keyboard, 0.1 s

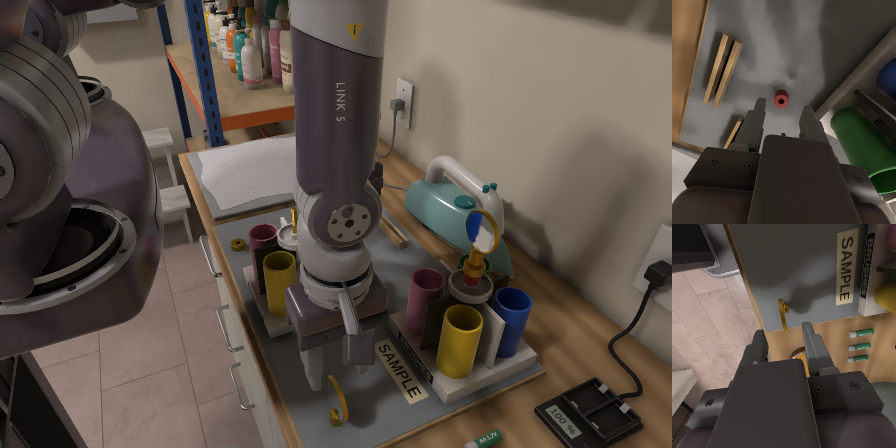R -3 435 334, -1 100 0, 92 1 39, 46. L 30 492 687, -1 100 0, -70 0 -72, 45. Base. Camera 1439, -1 58 82, 100 1 0

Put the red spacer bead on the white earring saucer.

L> f10 w1 x9
